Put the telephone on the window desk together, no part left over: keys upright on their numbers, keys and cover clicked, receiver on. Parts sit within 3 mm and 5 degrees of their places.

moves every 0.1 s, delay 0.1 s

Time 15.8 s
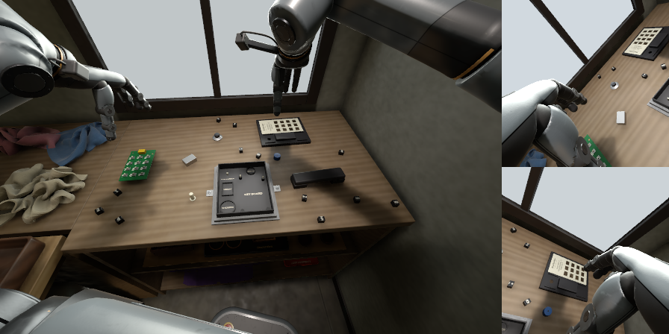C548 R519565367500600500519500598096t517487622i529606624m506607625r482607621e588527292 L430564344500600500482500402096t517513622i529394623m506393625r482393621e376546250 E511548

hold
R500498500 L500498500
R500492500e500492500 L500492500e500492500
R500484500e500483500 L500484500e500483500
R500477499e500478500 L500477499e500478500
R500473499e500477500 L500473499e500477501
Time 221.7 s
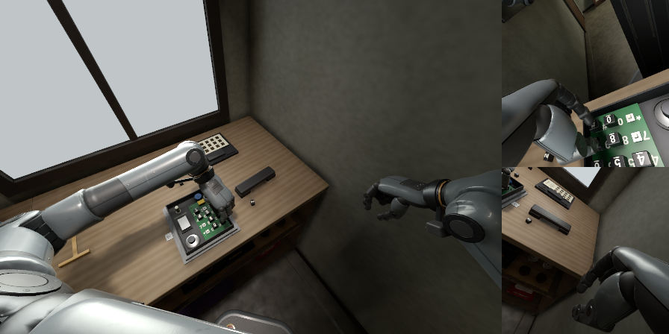C548 R581611312500600500459500591007t517530624i525563625m506544575r487540567e618590210 L476641327500600499421500561008t517470624i525435626m506456575r487460567e397587283 E511548

L500477499i500502499
L500489500
hold
hold
hold
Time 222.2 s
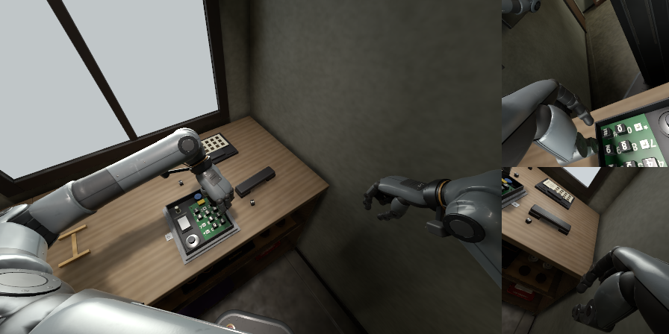C548 R581611313500600500459500591007t517530624i525563625m506544575r487540567e618590210 L476633327500600499421500561008t517471624i525436625m506456575r487460567e396586284 E511548

B499500496
B495500482
B490500463
B486501447
R502499497 L502498498 B485501439
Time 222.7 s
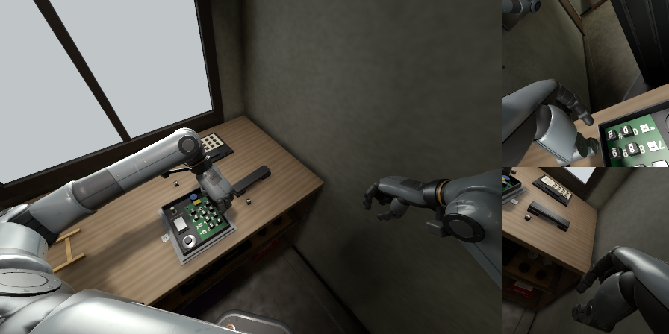C548 R581611312500600499459501591007t517530624i525563625m506544575r487540567e618590206 L476634327500600499421500561008t517471624i525436625m506456575r487460567e398585285 E511548

B485501440
B486501448
B489500462
L498501500 B494500481
hold
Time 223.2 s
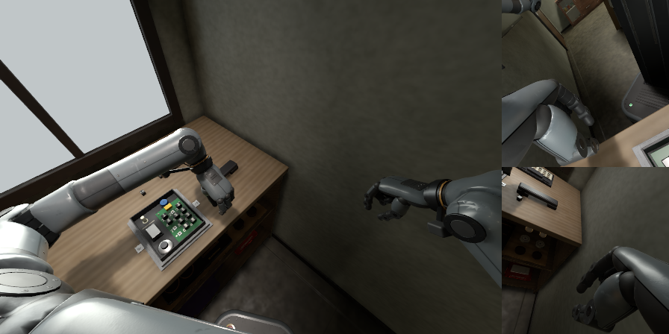C548 R581611313500600500459500591007t517530624i525563625m506544575r487540567e618590210 L476633328499600499421500561008t517471624i525436625m506456575r487460567e397586285 E511548

R499501502
hold
L499500500
hold
hold
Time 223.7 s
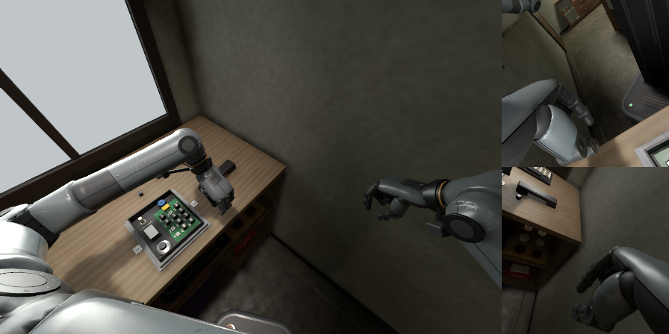C548 R581611312500600500459500591007t517530624i525563625m506544575r487540567e618590210 L475633327500600499421500561008t517471624i525436625m506456575r487460567e396585284 E511548

hold
L497500502500498500500t500501500i500499500
L485501507500487500500t500502500i500498500
L470501513500475500500
L460501516500468500500
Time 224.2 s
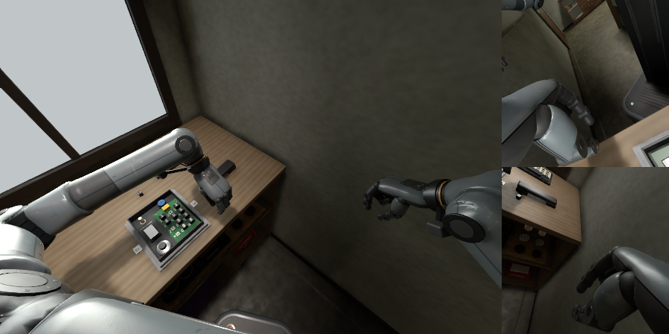C548 R581611312500600500459500591007t517530624i525563625m506544575r487540567e618590210 L471634329499600499413500550010t517472624i525435625m506456575r487460567e391583278 E511548

L456501518500465500500
L456502519500463500500
L457502520500463500500
L457502520501464500500
L456502519501464500500
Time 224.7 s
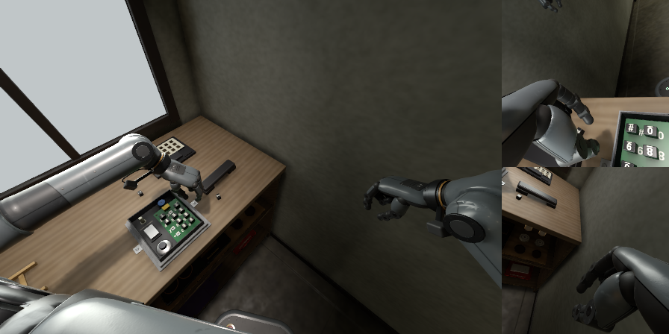C548 R581611313500600500459500591007t517530624i525563625m506544575r487540567e618590210 L447634339500600499401500485011t517473624i525434625m506456575r487460567e381575260 E511548

L456502519500463500500
L456502520500463501500
L456502520500464501500
L456502519500464501500
L456502519501463501500
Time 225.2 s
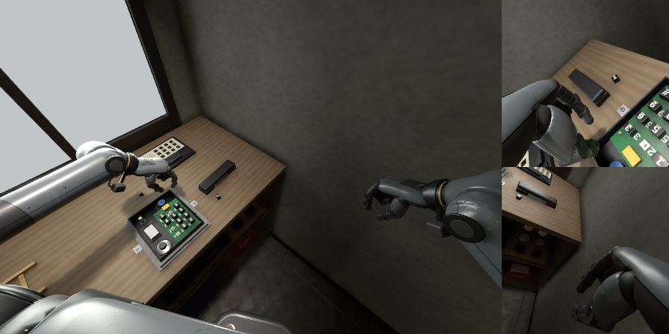C548 R581611313500600500459500591007t517530624i525563625m506544575r487540567e618590210 L423635350500600499433499425011t517473624i525434625m506456575r487460567e378571250 E511548

L457502519501463500500
L457502519501463500500
L456502520500463501500
L456503520500463501500
L457503520500463501500
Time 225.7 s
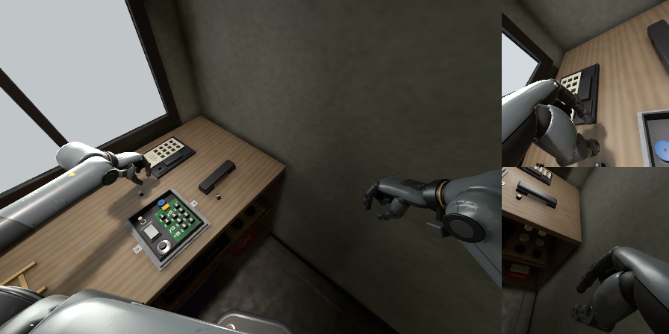C548 R581611313500600500459500591007t517530624i525563625m506544575r487540567e618590210 L401636359501600500489500401011t517473624i525434625m506456575r487460567e380577248 E511548

L457502519500463501500
L458502520500463501500
L458503521500463501500
L458502521500463501500
L458503520499463501500
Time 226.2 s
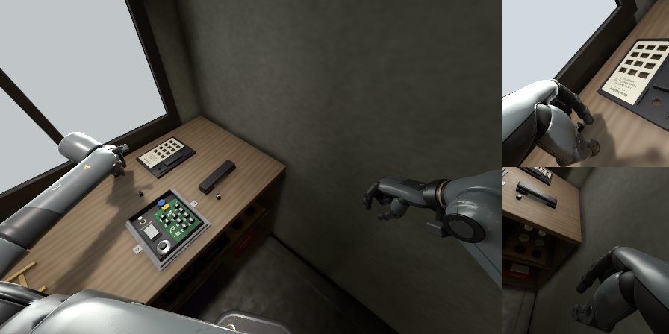C548 R581611313500600500459500591007t517530624i525563625m506544575r487540567e618590210 L377637369501600500556500417011t517473624i525434625m506456575r487460567e387588258 E511548

L460505519499465501500
L471513514500474501500
L484519509500484501500
L493514503
L499505501500498501500
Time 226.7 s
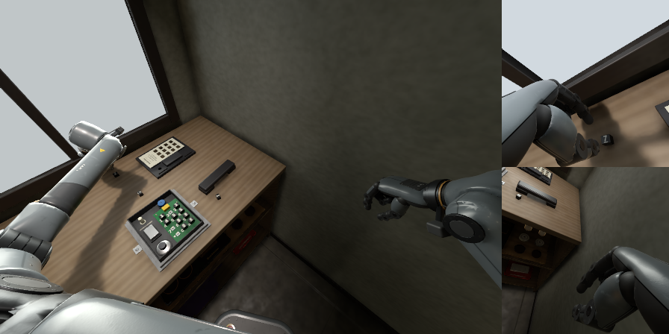C548 R581611312500600500459500591007t517530624i525563625m506544575r487540567e618590210 L359642376501600500590499457011t517473624i525434625m506456575r487460567e395591275 E511548

hold
R500500500
hold
hold
hold
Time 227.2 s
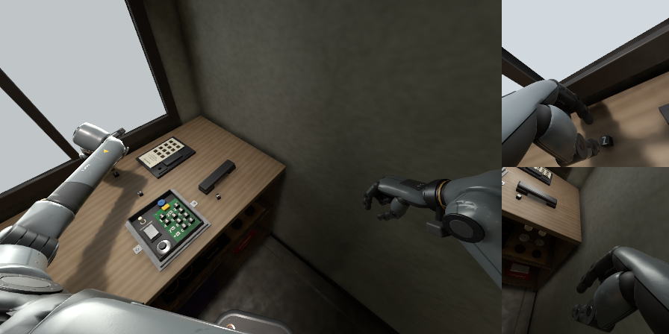C548 R581611313500600500459500591007t517530624i525563625m506544575r487540567e618590210 L358643377500600500591500459011t517473624i525434625m506456575r487460567e396592277 E511548

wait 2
L501511501
L501523501
R500500500 L501527501
L500523500
L500513500
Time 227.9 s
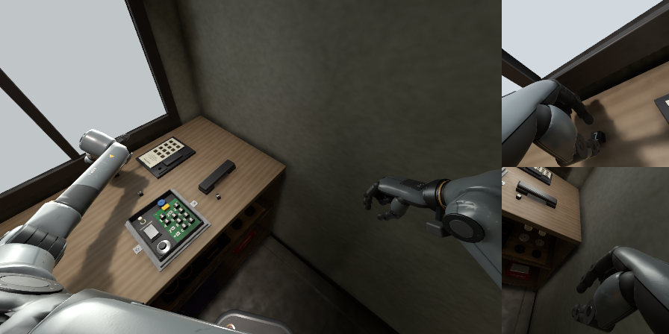C548 R581611313500600500459500591007t517530624i525563625m506544575r487540567e618590210 L359652377500600500591500459011t517473624i525434625m506456575r487460567e399594278 E511548

L499504499
hold
hold
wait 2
L500499500
hold
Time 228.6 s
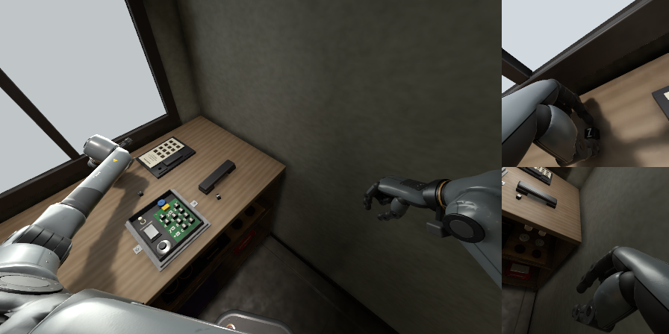C548 R581611313500600500459500591007t517530624i525563625m506544575r487540567e618590210 L359655377500600500591500458011t517473624i525434625m506456575r487460567e400595278 E511548

hold
hold
Lt500494500i500504500
hold
Li500504500
Lt500495500i500504500
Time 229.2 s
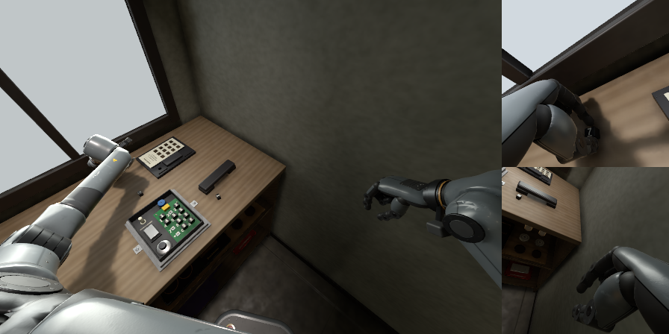C548 R581611313500600500459500591007t517530624i525563625m506544575r487540567e618590210 L359654377500600500591500458004t517468624i525438625m506456575r487460567e400595278 E511548

Lt500496500i500504500
Lt500499500i500501500
Lt501496499i500504499m500500499r500500499
Li500504498m500500497r500500497
L500499500t500494498i499506498
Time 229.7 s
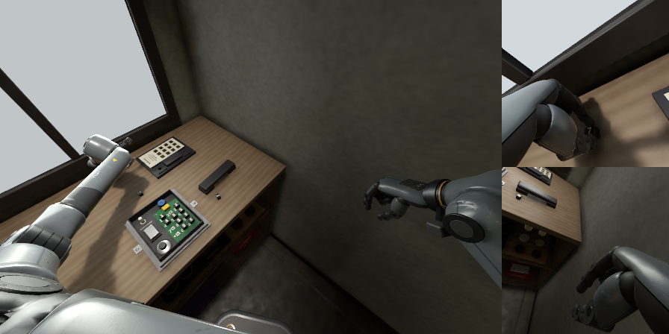C548 R581611313500600500459500591007t517530624i525563625m506544575r487540567e618590210 L359654377500600500591500458002t517466624i525440625m506456574r487460566e399595278 E511548

L500498500m500500497r500500497
L500489499m500500497r500500497e493494499
L500475499t502495499m500500497
L503465496m500500497r500499498
L509462492499500500500
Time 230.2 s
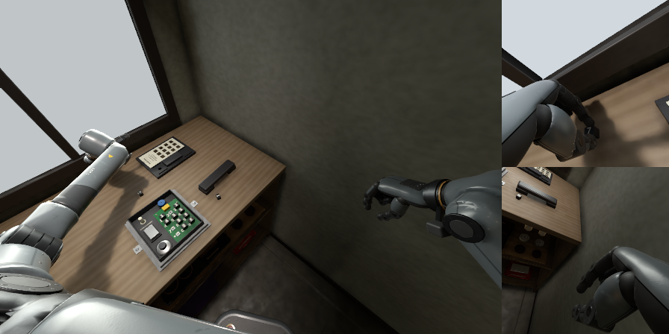C548 R581611313500600500459500591007t517530624i525563625m506544575r487540567e618590210 L359647377500600500591500459001t516465624i525440625m506456569r487460562e397592277 E511548

L522470483
L536485471499499500500
L546497463
L549500461
L549501461499499499500e500510470
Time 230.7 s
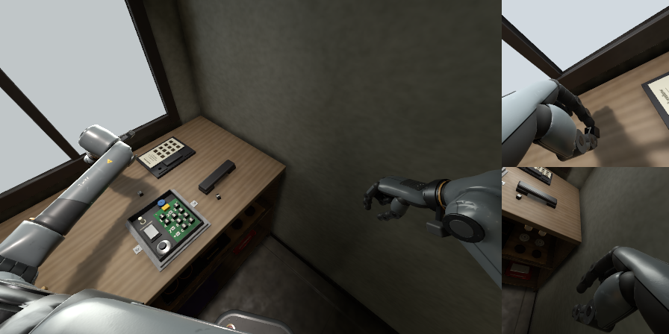C548 R581611313500600500459500591007t517530624i525563625m506544575r487540567e618590210 L379637362499600500591501459001t517465624i525440625m506456568r487459561e393595261 E511548

L549501461499498499500e501509473
L549502461e504511476
L549502461499499500500e506512478
L549501461499499500500e508511481
L549500461e509510484
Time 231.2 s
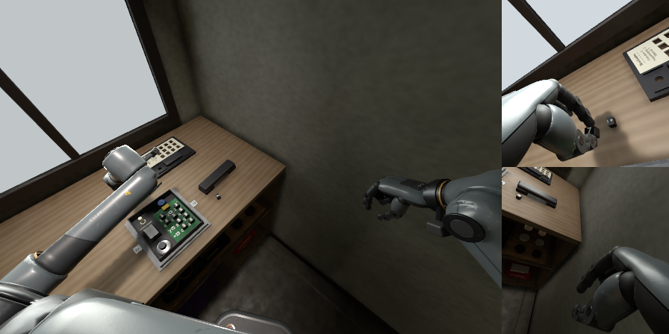C548 R581611313500600500459500591007t517530624i525563625m506544575r487540567e618590210 L405637341499600500592501461001t517465624i525440625m506456568r487459561e395601248 E511548

L550501461499498499500e510511486
L550501461e511512489
L545502465e511511492
L536504472e516514491
L530506477499499499500e541530479
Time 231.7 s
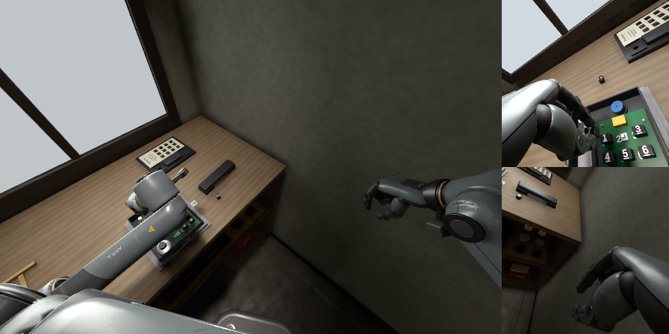C548 R581611313500600500459500591007t517530624i525563625m506544575r487540567e618590210 L427637324499600500593501463001t517465624i525440625m506456568r487459561e399605243 E511548

L523511482e552533472
R500500500 L515519488e535518477
L508518495
L502509499
R499500500 L500502500500500500500
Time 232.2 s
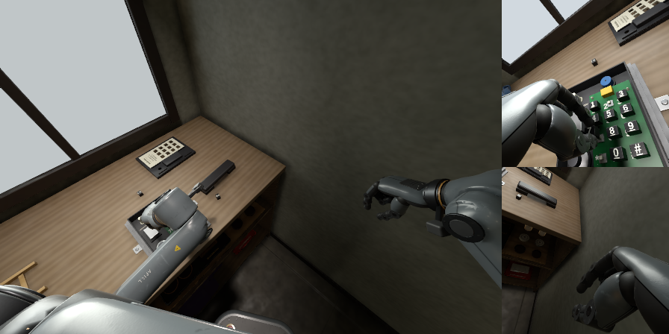C548 R581611313500600500459500591007t517530624i525563625m506544575r487540567e618590210 L436644317499600499593500463001t517465624i525440625m506456568r487459561e415615233 E511548

L500500500
hold
L501501499500499500500
L501503500500498500500
L500505500
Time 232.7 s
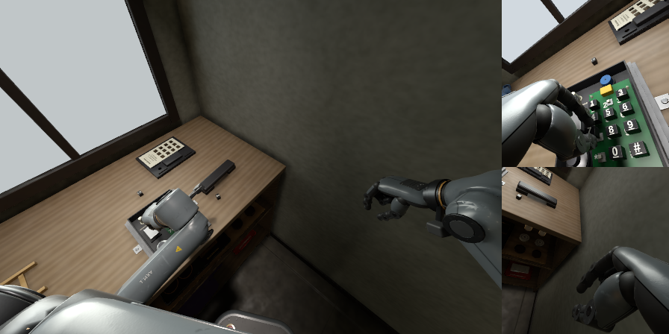C548 R581611313500600500459500591007t517530624i525563625m506544575r487540567e618590210 L436644317499600499593500464001t517465624i525440625m506456568r487459561e415615233 E511548

L500505500500499500500
L500504499
L500504500
hold
hold
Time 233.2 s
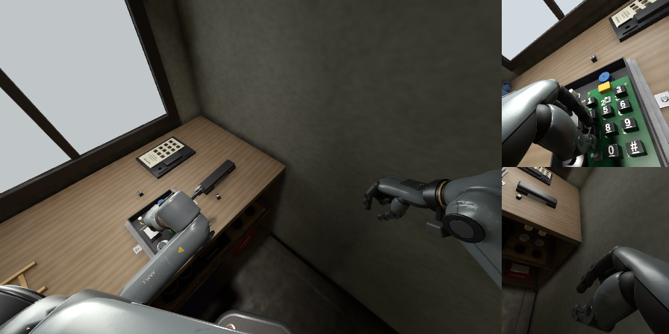C548 R581611312500600500459500591007t517530624i525563625m506544575r487540567e618590210 L437647317499600499594500465001t517466624i525440625m506456568r487459561e416616232 E511548

hold
Lt501498499i500502499
Lt500501500i500499500
hold
Lt500501500i500498500
Lt500502500i500497500
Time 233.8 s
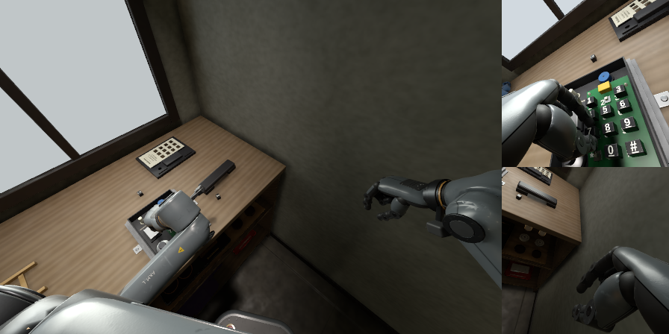C548 R581611312500600500459500591007t517530624i525563625m506544575r487540567e618590210 L437647317499600499594500465003t517468624i525440624m506456568r487459561e416616232 E511548

Lt500502500i500496500
hold
Li500495501
hold
Li500494502
L500499500
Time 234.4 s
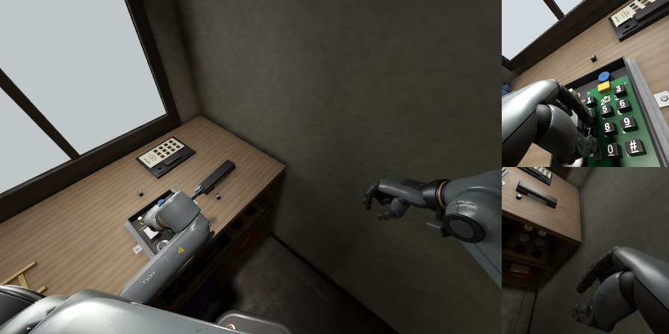C548 R581611313500600500459500591007t517530624i525563625m506544575r487540567e618590210 L437647317499600499594500465006t516469624i525439624m506456568r487459561e416616232 E511548

Li500493502
L499495500
L499489500e504502500
L499489500i500494501e506503499
hold
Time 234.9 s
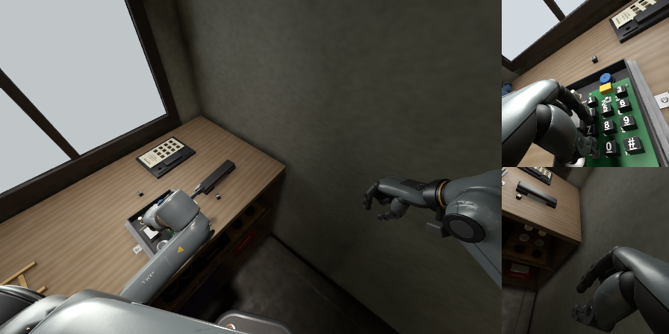C548 R581611312500600500459500591007t517530624i525563625m506544575r487540567e618590210 L437644317499600499594500465008t516469624i525434626m506456568r487459561e418616232 E511548

Lt501501500i500503499m500500503r500501502
Lt500501500i499505499m500500505r500501504
Lm500500505r500501505
L504500498m500500504e506502497
L509500494e515505492
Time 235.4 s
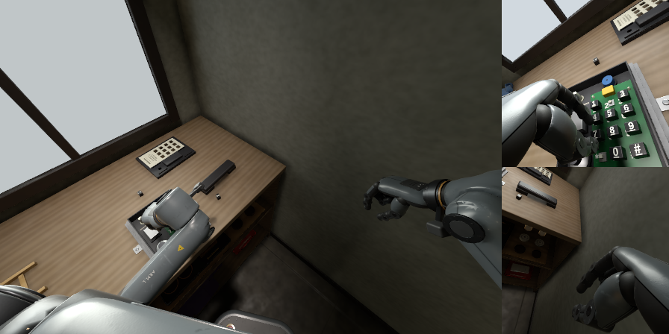C548 R581611312500600500459500591007t517530624i525563625m506544575r487540567e618590210 L437643317499600499594500465008t517470624i525436625m506456572r487460564e418616232 E511548

L509502493r500500501e516505490
L505505496e512503492
L501508499e509502493
L499511501e509501493
L499510500e506501494
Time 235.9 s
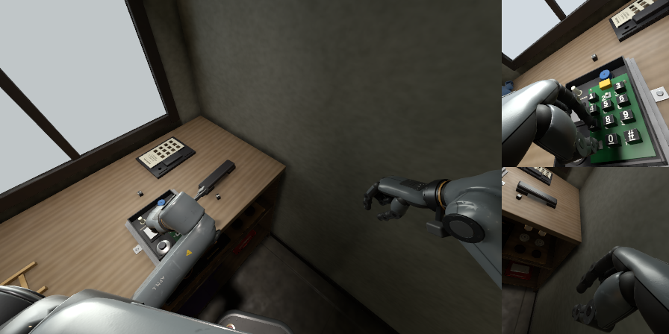C548 R581611313500600500459500591007t517530624i525563625m506544575r487540567e618590210 L440645315499600499594501465007t517470624i525437625m506456574r487460566e425618228 E511548

hold
hold
Li500498501
Lt500501500i500497502
L502498500498502499500t500503500i500494502e507502499
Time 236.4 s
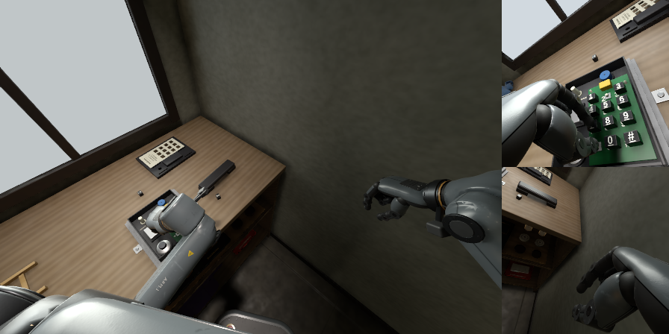C548 R581611313500600500459500591007t517530624i525563625m506544575r487540567e618590210 L439645315498600501594502466006t517470624i525439624m506456574r487460566e426619227 E511548

L503482502498504499500i501493502e518505502
L508476511498513500500i500495500e518506506
L516482520498526501500i500500499e511505510
R500500500 L520491526498534502500e500503512
L522497527497536502500e488500516
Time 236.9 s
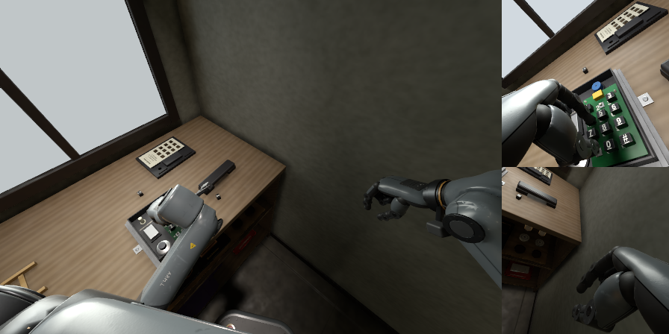C548 R581611313500600500459500591007t517530624i525563625m506544575r487540567e618590210 L444638321498600497581500441012t517473624i525433625m506456574r487460566e432621231 E511548

L522500528497537501500i500501500
L522501528497538501500
L523501528497538501500
L523500528496538500500
L523500528496537499500
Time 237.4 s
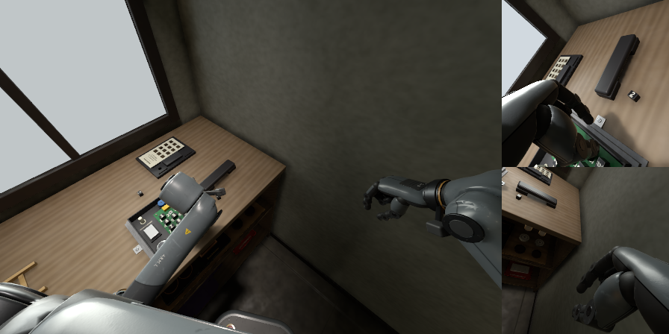C548 R581611313500600500459500591007t517530624i525563625m506544575r487540567e618590210 L456638336492599494524496403011t517473624i525434625m506456574r487460566e423620244 E511548

L523501528496537499500
L523501528495537500500
L523501528495537500500
L518507524496532499500
L511517516497523499500
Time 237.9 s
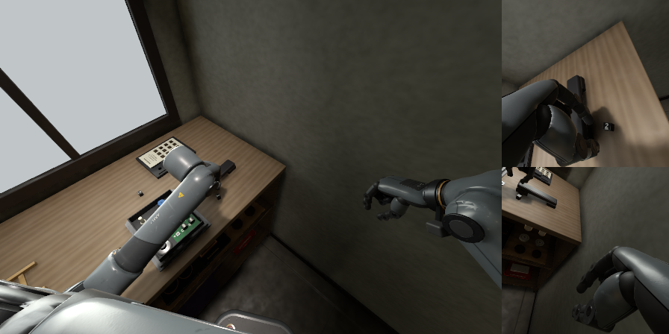C548 R581611313500600500459500591007t517530624i525563625m506544575r487540567e618590210 L467638349487599491463487408011t517473624i525434625m506456574r487460567e418616261 E511548

L505517508498513499500
hold
L500501500500501499500
hold
hold
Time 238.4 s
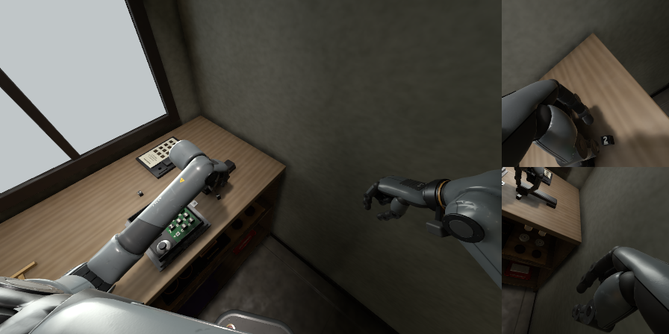C548 R581611313500600500459500591007t517530624i525563625m506544575r487540567e618590210 L470644354486599491443485419011t517473624i525434625m506456575r487460567e417614267 E511548

L499508499
L498519498
L497525497
L497525497
L498518498
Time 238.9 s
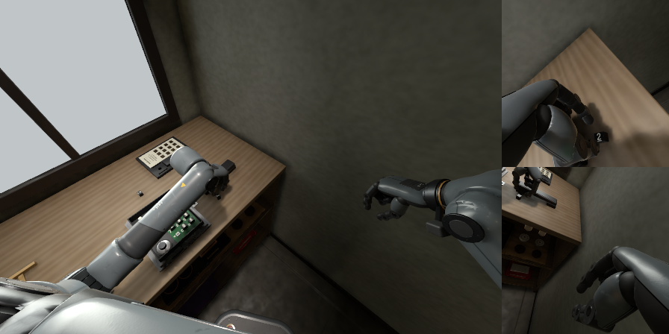C548 R581611313500600500459500591007t517530624i525563625m506544575r487540567e618590210 L469652353486599491443485419011t517473624i525434625m506456575r487460567e417615263 E511548

L499508499
L500501500
hold
Lt500499500i500501500
Lt500494500i499505500
hold
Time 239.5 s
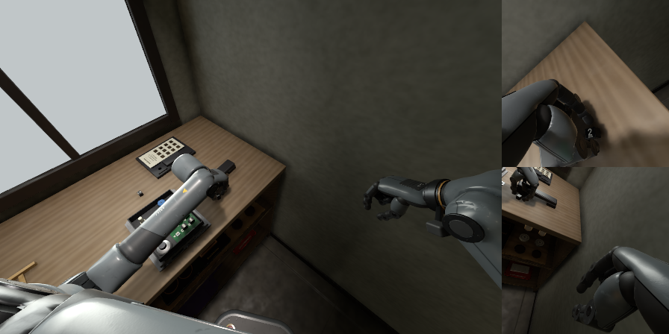C548 R581611313500600500459500591007t517530624i525563625m506544575r487540567e618590210 L469655353486599491443485419011t517473624i525435625m506456575r487460567e417615262 E511548

Lt500494500i499506500
Lt500495500i499506500
Lt500499500i500503500
Lt501495498i500505498m500500499r500500499
Lm500500497r500500497
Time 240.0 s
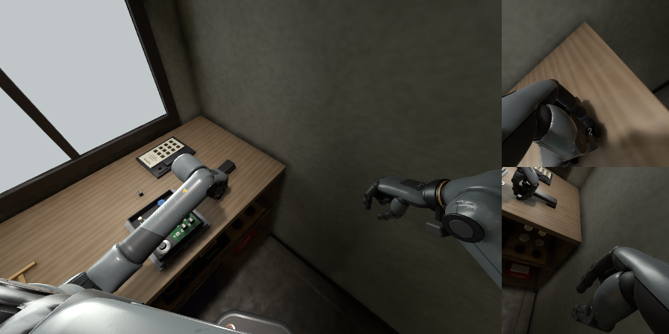C548 R581611313500600500459500591007t517530624i525563625m506544575r487540567e618590210 L469655353486599491443485419003t516468624i525441626m506456574r487460566e417615262 E511548

Lt501492498i499507498
Lm500500497r500500497
L500498500m500500497r500500497
L501488501m500500497r500499498
L503475502
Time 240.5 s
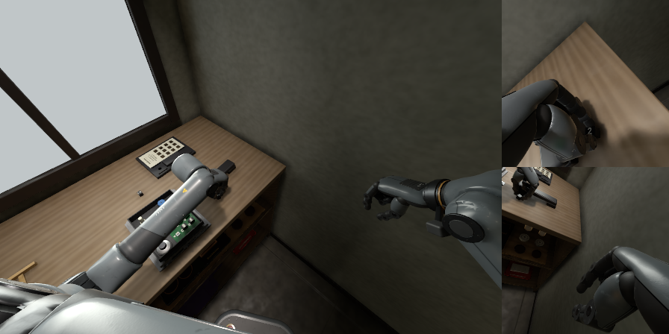C548 R581611313500600500459500591007t517530624i525563625m506544575r487540567e618590210 L469655353486599491443485419001t516466624i525441626m506456570r487460562e417615262 E511548

L501467501500496500500
L497463499500490500500
L488471494500480500500
L478485489499470500500
L472495486499465500500
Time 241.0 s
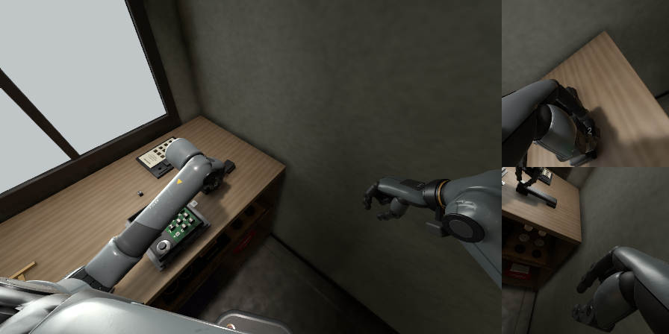C548 R581611313500600500459500591007t517530624i525563625m506544575r487540567e618590210 L467639352488599489457485411001t516466624i525441626m506456569r487459561e417615264 E511548

L471499485500464500500
L470501484500463500500
L470501484500463501500
L470501484499463501500
L471501484499463501500e511505489
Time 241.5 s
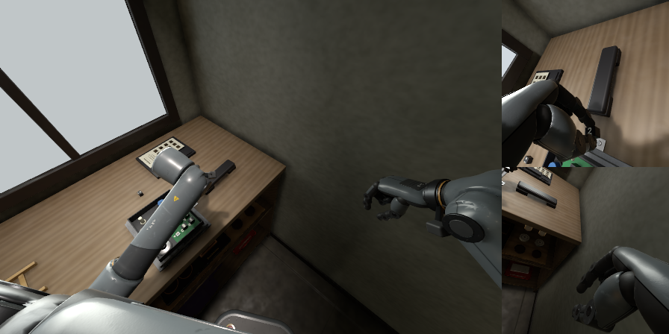C548 R581611313500600500459500591007t517530624i525563625m506544575r487540567e618590210 L452637344498599485522485403001t516466624i525441626m506456569r487459561e422619253 E511548

L471501485499464501500
L470501484499464501500
L470503484500463500500
L471506484500464500500
L477513487499472501500t502494499m500500499r500499499
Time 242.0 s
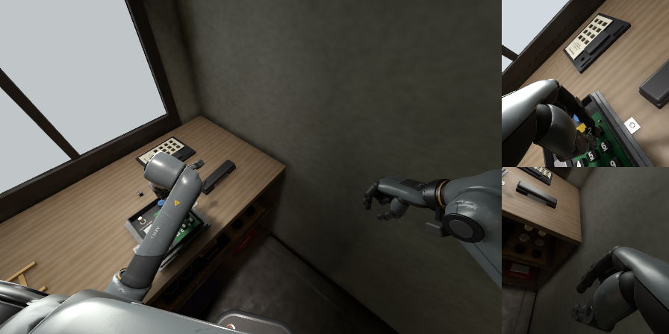C548 R581611313500600500459500591007t517530624i525563625m506544575r487540567e618590210 L437637335508599487578485439001t516466624i525441626m506456569r487459561e430622247 E511548

L486520492499483501500
L494518497499493501500
L498509499
Le496499499
L500500499500500500500
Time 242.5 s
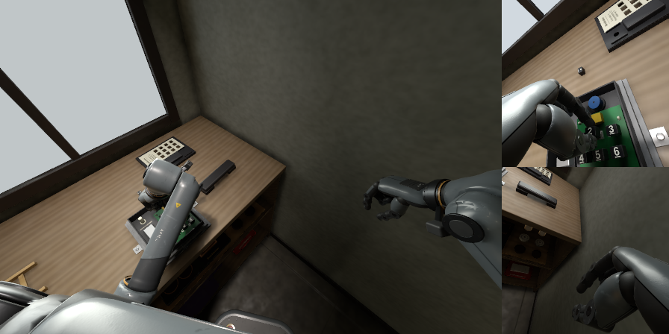C548 R581611313500600500459500591007t517530624i525563625m506544575r487540567e618590210 L430644331511599488592486464001t516466624i525441626m506456568r487458561e433623244 E511548

hold
L500500500
L501501500502499502500
L501503499504497504500
L501505498504497503500
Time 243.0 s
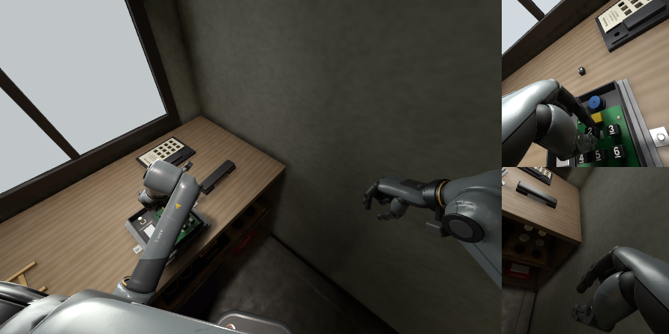C548 R581611313500600500459500591007t517530624i525563625m506544575r487540567e618590210 L430645331509599491593488465001t516466624i525441626m506456568r487458561e433623243 E511548

L501505498
L500504500
L500504500
L500503500
hold
